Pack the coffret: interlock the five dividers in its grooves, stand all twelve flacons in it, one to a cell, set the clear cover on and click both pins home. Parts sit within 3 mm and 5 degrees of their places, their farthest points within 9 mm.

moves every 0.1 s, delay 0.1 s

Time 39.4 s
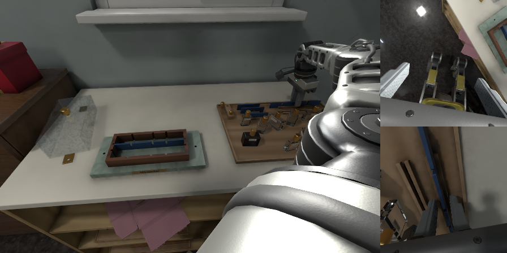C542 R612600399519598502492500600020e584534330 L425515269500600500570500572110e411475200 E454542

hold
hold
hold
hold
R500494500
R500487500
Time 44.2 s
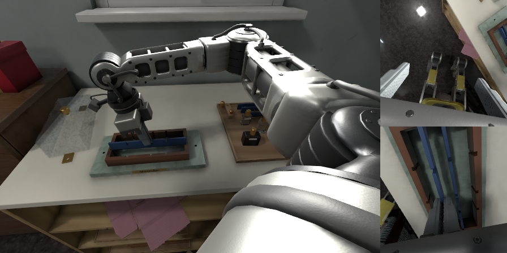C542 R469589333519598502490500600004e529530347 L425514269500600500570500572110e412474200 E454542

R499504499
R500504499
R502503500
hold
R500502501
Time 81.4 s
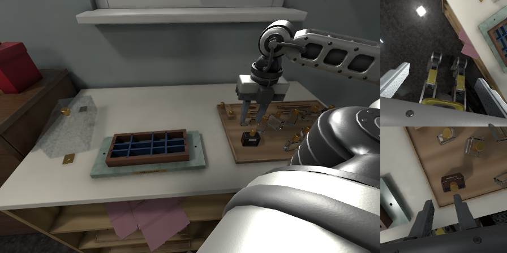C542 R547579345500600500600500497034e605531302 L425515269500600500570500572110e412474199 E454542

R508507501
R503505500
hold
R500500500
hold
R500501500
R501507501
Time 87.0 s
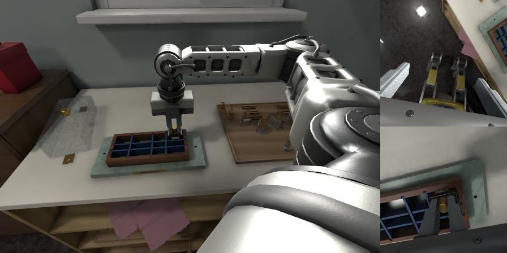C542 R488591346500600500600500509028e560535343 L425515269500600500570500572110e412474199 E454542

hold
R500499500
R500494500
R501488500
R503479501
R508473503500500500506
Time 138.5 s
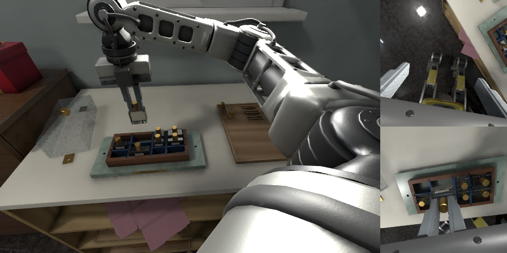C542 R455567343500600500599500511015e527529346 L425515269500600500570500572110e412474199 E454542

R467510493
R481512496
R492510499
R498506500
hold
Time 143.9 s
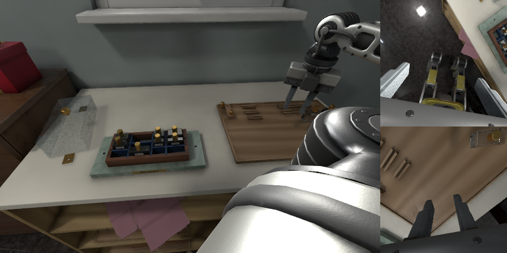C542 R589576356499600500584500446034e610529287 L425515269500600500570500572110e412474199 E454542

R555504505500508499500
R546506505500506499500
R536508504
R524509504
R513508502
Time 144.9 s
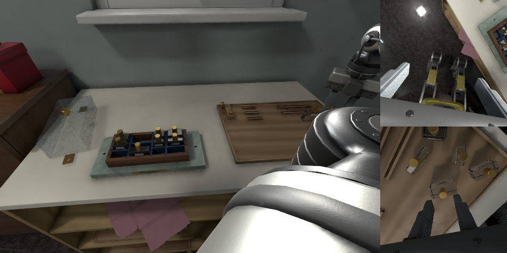C542 R613582358500600500579500439034e610528286 L425515269500600500570500572110e412474199 E454542

R499506500
R499514501500499500500e500506500
R499520501e501510500
R499522501500499500500
R500519500
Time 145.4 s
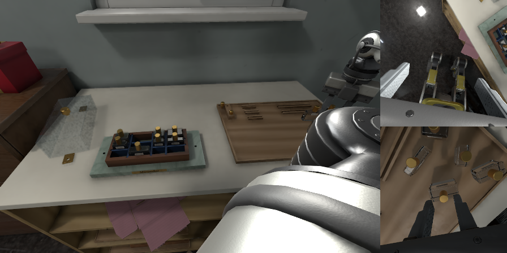C542 R613590358500600500580500440034e610532286 L425515269500600500570500572110e412474199 E454542

R500514500
R500507500
R500503500
hold
hold
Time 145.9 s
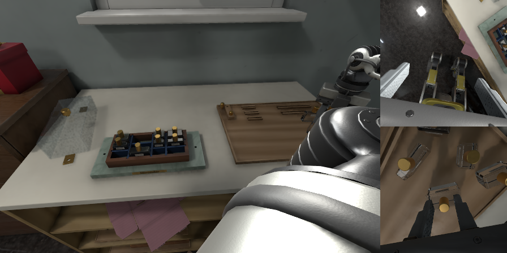C542 R613594358500600500580500440034e610533286 L425516269500600500570500572110e412474199 E454542

R500500500500500500466
hold
hold
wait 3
R500494500
R498486500
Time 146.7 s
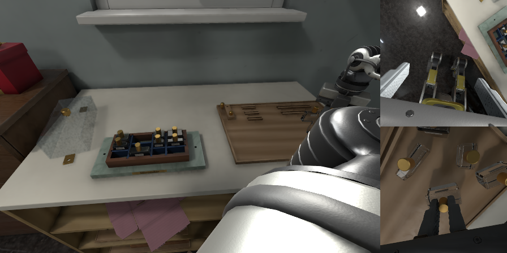C542 R613593358500600500580500440015e610532286 L425516269500600500570500572110e412474199 E454542

R489476498
R477471497
R460473496500496500500e500496499
R446478495500493500500e500500501
R437484494500491501500 Le499502501
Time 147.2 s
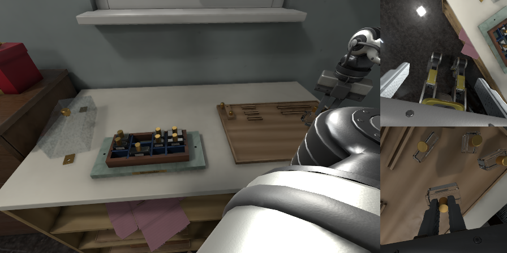C542 R600581357501600500582499443015e610529285 L425515269500600500570500572110e412474199 E454542

R434489494500490501500
R433493494500489501500
R433493494500489500500
R433493493499490500500
R433493493499490501500
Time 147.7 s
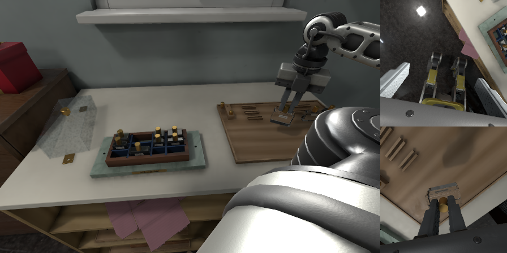C542 R566575353501600500591500459015e607528297 L425515269500600500570500572110e411474199 E454542

R433493493500490501500
R433493493500490501500
R433493494500490500500
R433493494500489500500
R434492493500489501500
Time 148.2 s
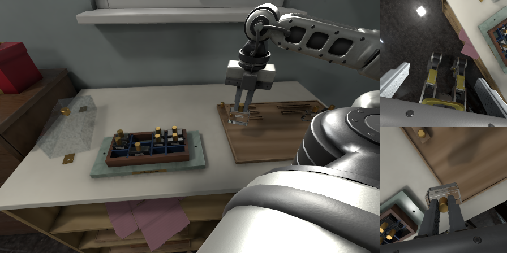C542 R526571350501600500598499479015e591529322 L425515269500600500570500572110e412474199 E454542

R434492493500490501500
R434493494500490500500e443503540 Le500500499
R433493494500490500500
R433492494500490501500
R434494493500490501500
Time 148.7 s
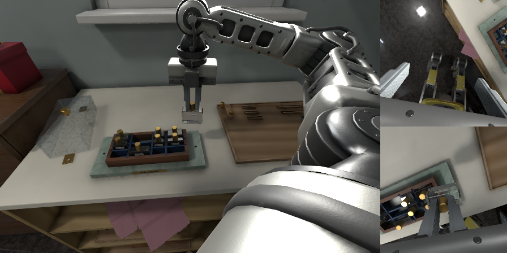C542 R494568347501600500600499495015e560531343 L425515269500600500570500572110e412474199 E454542

R438497493500490501500
R444501494500491500500
R455506496
R466510497501498501500
R481511499
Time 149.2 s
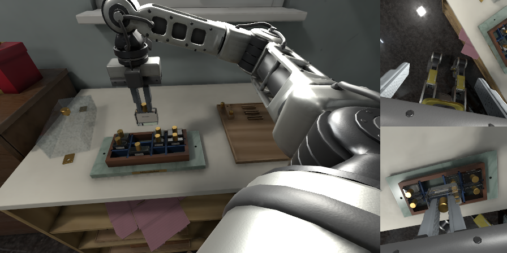C542 R466568344501600500600499509015e534532347 L425515269500600500570500572110e412474199 E454542

R492510500
R498506500
hold
hold
hold
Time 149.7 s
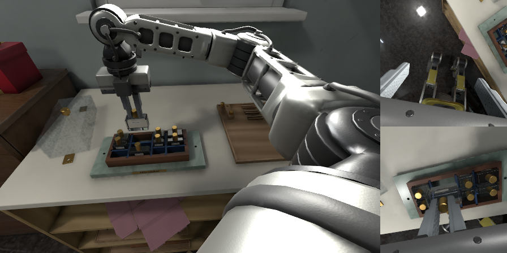C542 R462572343500600500600500510015e532533347 L425515269500600500570500572110e412474199 E454542

hold
R500504500
R500510500
R501517500
R501521500500499500500
R500521500
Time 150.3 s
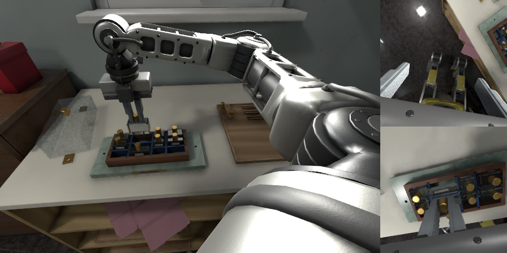C542 R462579343500600500599500510015e533536347 L425515269500600500570500572110e412474199 E454542

R500518500
R500514500
R500513499
R500513500
R500512500
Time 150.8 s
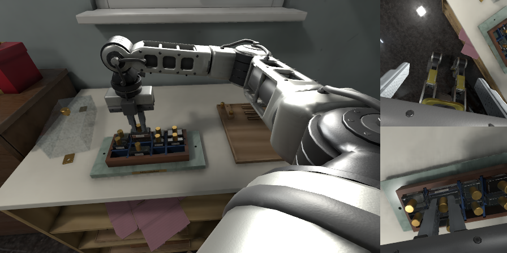C542 R462587343500600500599500510015e534539346 L425515269500600500570500572110e412474199 E454542

R500510500
R500507500e500499500
R500503500
hold
hold
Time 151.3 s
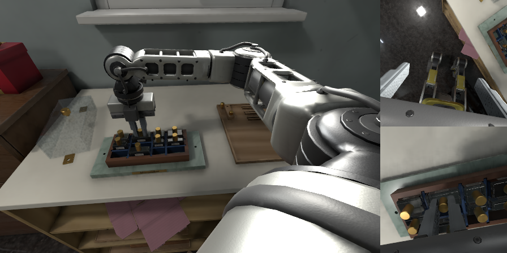C542 R462590343500600500599500510015e534540346 L425515269500600500570500572110e412474199 E454542

hold
R500501500500500500513
hold
hold
hold
R500496500
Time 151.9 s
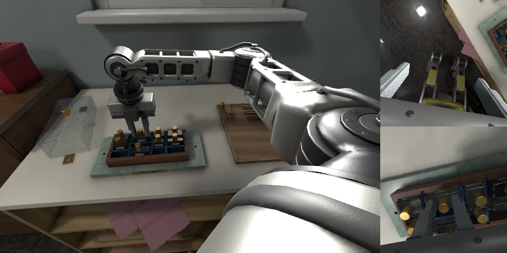C542 R462591343500600500599500510028e534540346 L425515269500600500570500572110e412474199 E454542

R500490500
R502482501
R507475501
R519473504500500500506
R535476508500501500500
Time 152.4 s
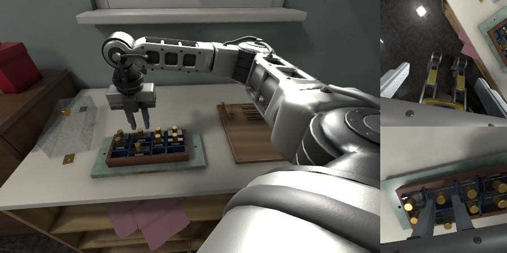C542 R468579345500600500599500510034e537536347 L425515269500600500570500572110e412474199 E454542

R550483511
R559490513499501500500
R563497514499502500500
R564500514500502499500
R564500514500502499500
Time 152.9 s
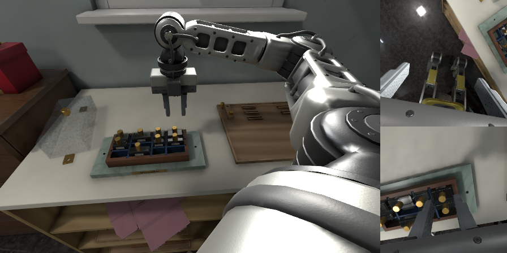C542 R500576351500600500600500507034e567533340 L425515269500600500570500572110e411474199 E454542

R564500514
R564501514500502500500
R564501514
R564500514500502499500e538495464
R564500515500502499500
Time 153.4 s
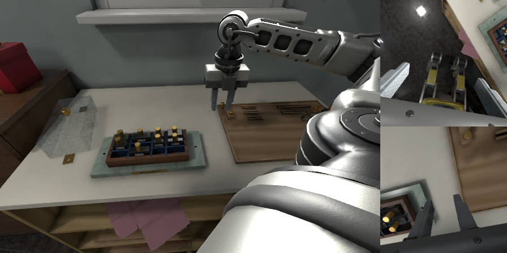C542 R531576358500600500600500504034e592529321 L425515269500600500570500572110e412474199 E454542

R564501515500502500500
R565501514500502500500
R564500514500502499500e517499472
R564500514
R564501514500501499500
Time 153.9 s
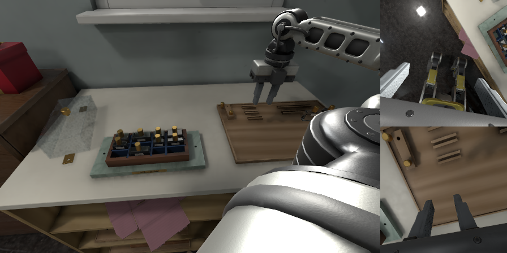C542 R565576366500600500600500501034e603528305 L425515269500600500570500572110e412474199 E454542

R564501514500502499500
R564500514501502500500
R564501515501502500500e502502496
R561502514
R556504513500501499500
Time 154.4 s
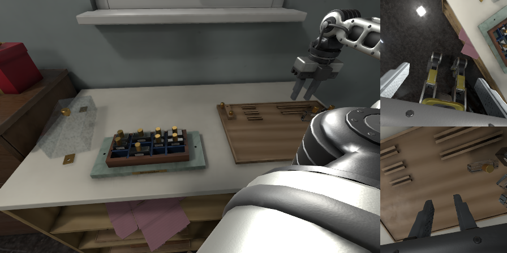C542 R602578373499600500600501497034e605528301 L425516269500600500570500572110e411474199 E454542

R547506511500501499500
R537508510
R525509507
R514509504
R505507502
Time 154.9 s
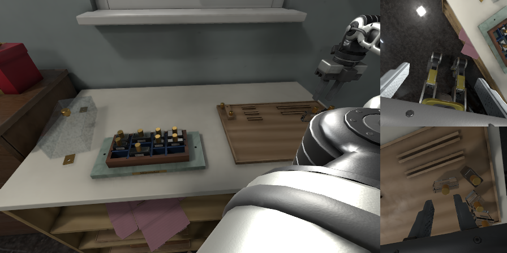C542 R617581377499600500600501497034e603528306 L425516269500600500570500572110e411474199 E454542

hold
hold
R500500501
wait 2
R499507500
R499514500e500505499
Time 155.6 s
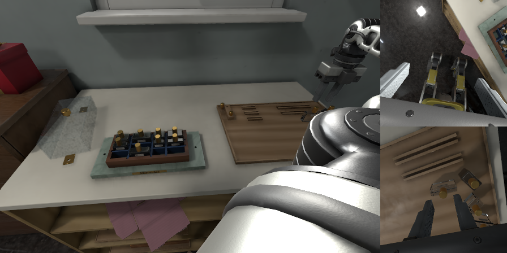C542 R617583377500600500600500497034e603528306 L425516269500600500570500572110e411474199 E454542

R500520500e500506499
R500522500e500506501
R499519500e500504501
R499514500
R500507501
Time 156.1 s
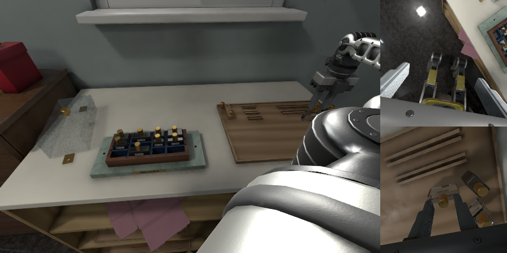C542 R617592377500600500600500497034e603530307 L425515269500600500570500572110e412474199 E454542

R500503500
hold
R500500500
hold
R500500500500500500466
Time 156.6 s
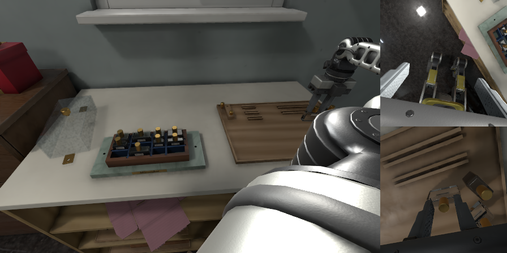C542 R617593377500600500600500497033e602530307 L425515269500600500570500572110e412474199 E454542

R500500500
hold
hold
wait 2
R500494500
R500486500
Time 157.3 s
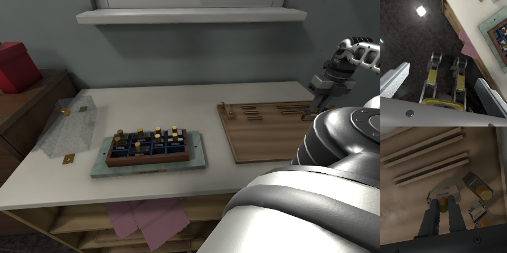C542 R617592377500600500600500497015e602530307 L425515269500600500570500572110e412474199 E454542

R500474500
R498466499
R491465497
R480469495e503495493
R464476490e505498490
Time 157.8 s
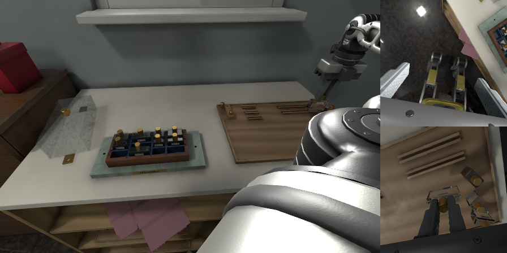C542 R611575376500600500600500497015e603526304 L425515269500600500570500572110e412474199 E454542

R449482486500499500500e506499488
R441488484500498500500e505500489
R438493483e502499496
R437497483499498501500e500501500
R436497483e498501505
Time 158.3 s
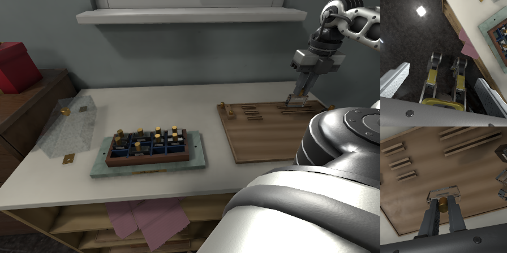C542 R583570368501600500600499499015e605526300 L425515269500600500570500572110e412474199 E454542

R436497483500498501500e495502512
R436497483e492504518
R436497483499498501500
R436497483499498501500
R436497483
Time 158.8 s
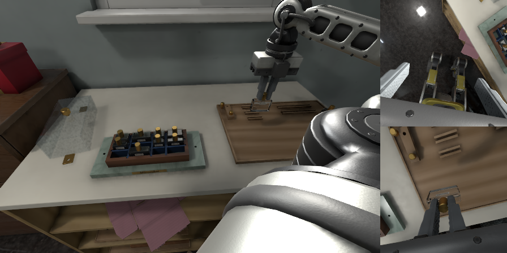C542 R549569359501600500600499503015e600528310 L425515269500600500570500572110e412474199 E454542

R437497483500498501500
R437497483
R437497483500498501500
R437497483
R438497483500498500500
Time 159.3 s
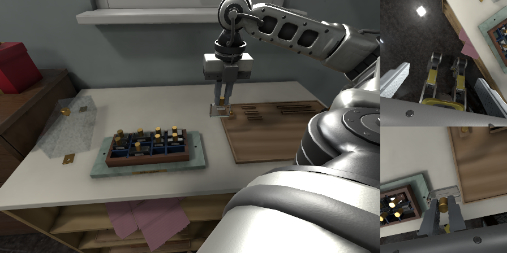C542 R516567350500600500600500506015e583531331 L425515269500600500570500572110e412474199 E454542

R438497483
R437497483499499501500e442503530
R437497483500498501500e439499524
R438498483e438497518
R443501484500498500500e444494511 Le499500500
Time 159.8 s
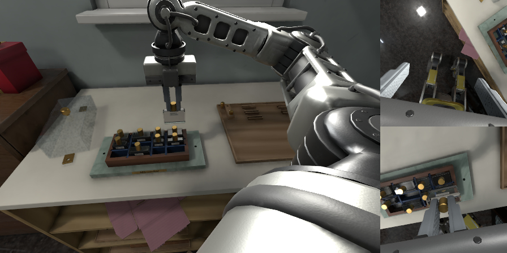C542 R479566340500600500600500509015e551532345 L425515269500600500570500572110e412474199 E454542

R449504486e451495506
R460509489e462500503
R471513492e474504501
R484513496e486504500
R493509499
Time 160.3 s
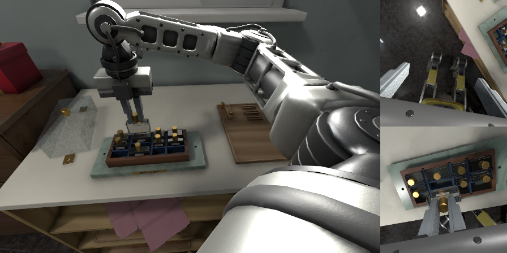C542 R463571336501600500600499510015e533532347 L425515269500600500570500572110e412474199 E454542

R498505500
hold
hold
hold
R500504500
R500510500500499500500
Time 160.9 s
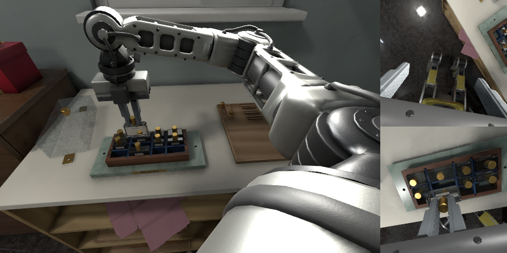C542 R463573336500600500600500510015e532532347 L425515269500600500570500572110e411474199 E454542

R500517499
R500520500500499500500
R500520500
R500518500
R500515499
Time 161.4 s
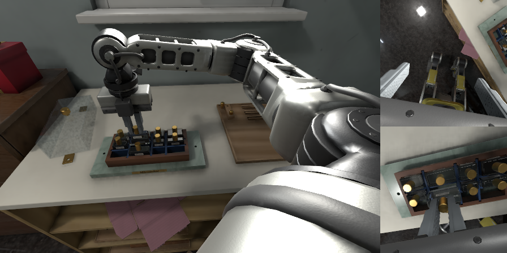C542 R463583336501600500599499511015e533537347 L425515269500600500570500572110e412474199 E454542

R500513500
R500512500
R500512500
R500510500
R500508500
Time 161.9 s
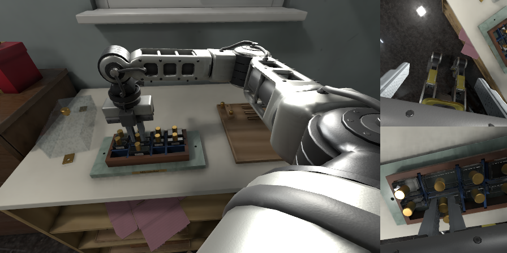C542 R463590336500600500599500511015e534539346 L425515269500600500570500572110e411474199 E454542

R500504500
hold
hold
R500501500500500500513
hold
hold
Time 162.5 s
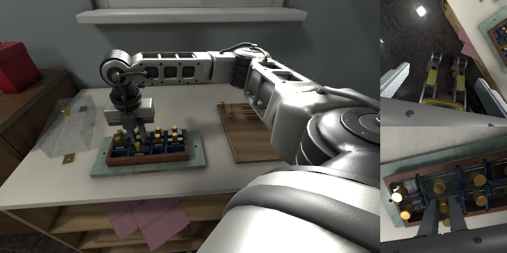C542 R463590336500600500599500511028e534540346 L425515269500600500570500572110e411474199 E454542

hold
R500496500
R500490500
R502482500
R506475501
R518473503500499500506
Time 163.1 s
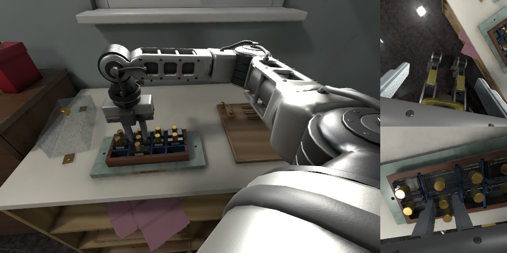C542 R464583336500600500599500511028e535537347 L425515269500600500570500572110e411474199 E454542

R535476506500498500500
R550483508500496500500
R559490510500495500500
R563496510500494500500
R565499510500493499500
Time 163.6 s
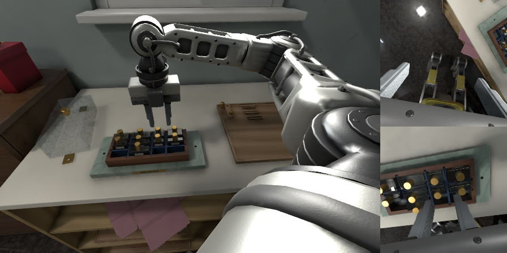C542 R486575339499600500598501518034e561534343 L425515269500600500570500572110e411474199 E454542

R565501511500493499500
R564501510499493499500
R565501510500493500500
R565500511500493500500
R565500511500493499500e542493452
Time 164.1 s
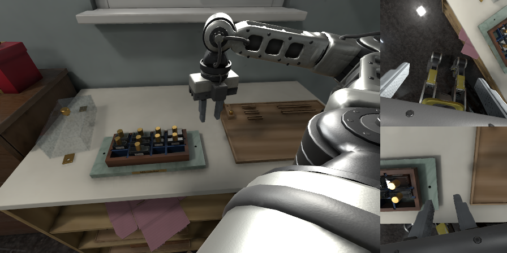C542 R524576345499600500595501531034e592529321 L425515269500600500570500572110e411474199 E454542

R564501511500493499500e535497452
R564501510500493499500
R565501511500493499500
R565501511500493499500
R565500510500493500500e512499465
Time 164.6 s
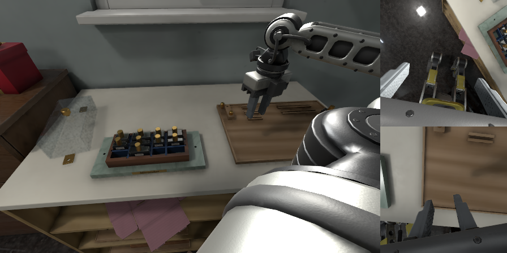C542 R555576350500600500591500542034e607527297 L425515269500600500570500572110e411474199 E454542

R565500510500492500500e509503471
R564500511500492499500
R564501511500493499500
R564501510500493499500
R564500510501493499500e501503496
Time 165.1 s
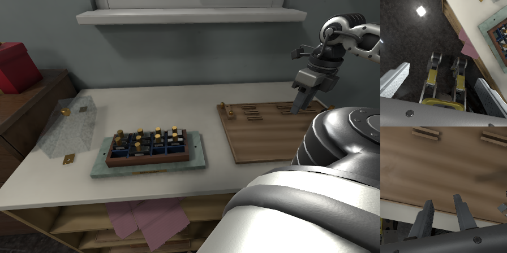C542 R590577356499600499585501553034e610527286 L425515269500600500570500572110e411474199 E454542

R565501511501492499500
R561502511500493500500
R556503510500493500500
R548506509500495499500
R538508508
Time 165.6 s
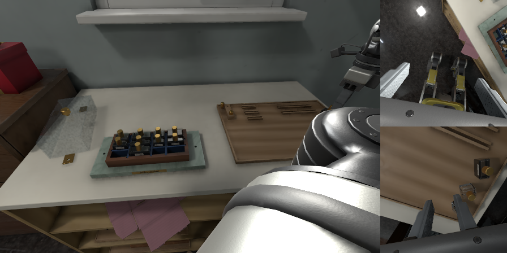C542 R625578361499600500577501563034e608527291 L425515269500600500570500572110e411474199 E454542

R525509506
R513509504501499499500
R505507503
hold
R500501501
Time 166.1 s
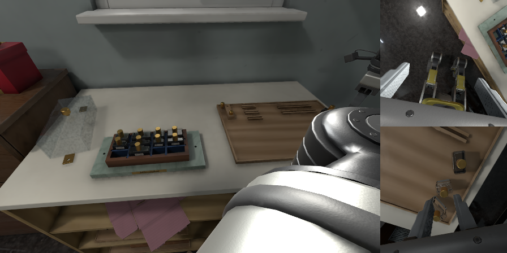C542 R632582362500600500577500564034e608528294 L425515269500600500570500572110e411474199 E454542

R500500500
hold
R500503500500501500500
R499510500500504500500e501507502
R499517501500504500500
R499522501500502500500
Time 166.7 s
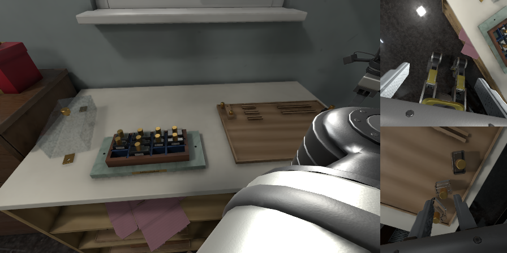C542 R632586362500600500579500561034e608530294 L425515269500600500570500572110e411474199 E454542

R500521500
R500516500
R500510500
R500505500
hold
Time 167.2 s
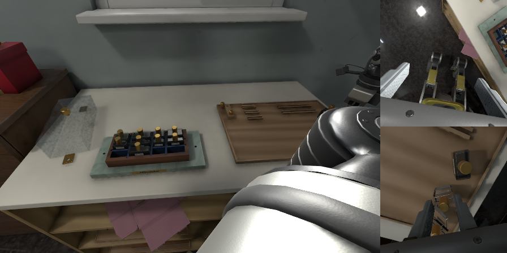C542 R632593362500600500579500561034e608532295 L425515269500600500570500572110e411474199 E454542

hold
R500500500500501500466
hold
R500500500500500500500
hold
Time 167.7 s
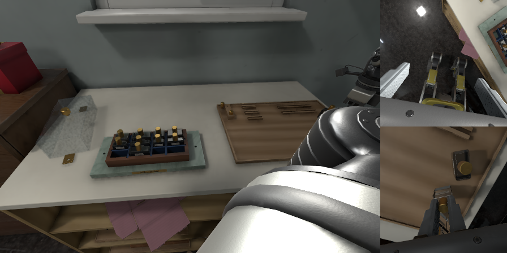C542 R632593362500600500580500560015e608532295 L425515269500600500570500572110e411474199 E454542

hold
hold
R500494500
R500486500
R500475499
R498467499e501492500
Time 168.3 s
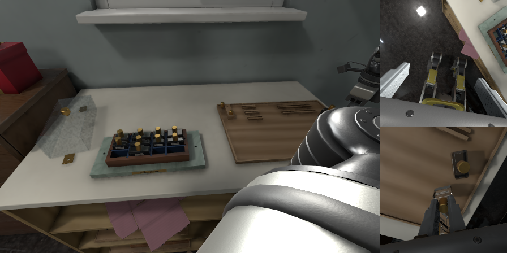C542 R632586362500600500580500561015e608530294 L425515269500600500570500572110e411474199 E454542

R491465498
R480469496
R464476492500502500500
R449481490500505501500
R441488488499506501500e503499484
